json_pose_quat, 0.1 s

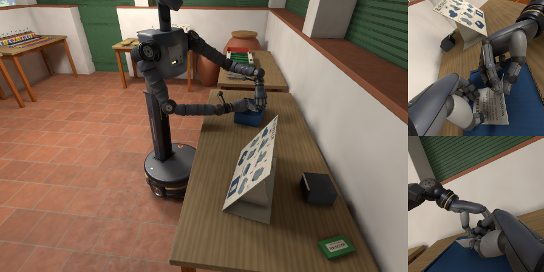R 562 178 123, 6 95 -30, 89 8 44, 0, tips 14 40 124, 23 50 125, 6 52 125, -10 43 56, -22 42 51. L 623 208 94, 0 0 -100, -59 81 0, 31, tips 15 -23 124, 21 -69 125, 4 -70 125, -12 -70 122, -27 -73 109. Base. Camera 1080 -1087 780, -46 68 -57, 82 57 0
{"right": {"position": [0.562, 0.178, 0.123], "rotation": [0.289, -0.439, -0.677, -0.516], "gripper": 0.000, "thumb": [0.014, 0.040, 0.124], "index": [0.023, 0.050, 0.125], "middle": [0.006, 0.052, 0.125], "ring": [-0.010, 0.043, 0.056], "little": [-0.022, 0.042, 0.051]}, "left": {"position": [0.623, 0.208, 0.094], "rotation": [0.001, 0.311, -0.950, 0.002], "gripper": 0.031, "thumb": [0.015, -0.023, 0.124], "index": [0.021, -0.069, 0.125], "middle": [0.004, -0.070, 0.125], "ring": [-0.012, -0.070, 0.122], "little": [-0.027, -0.073, 0.109]}, "base": [0.000, 0.000, 0.000]}

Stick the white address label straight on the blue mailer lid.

{"right": {"position": [0.563, 0.178, 0.123], "rotation": [0.290, -0.439, -0.676, -0.515], "thumb": [0.014, 0.041, 0.123], "index": [0.023, 0.050, 0.124], "middle": [0.006, 0.051, 0.124]}, "left": {"position": [0.623, 0.208, 0.083], "rotation": [0.003, 0.311, -0.951, 0.000], "thumb": [0.015, -0.024, 0.124], "index": [0.021, -0.070, 0.125]}}
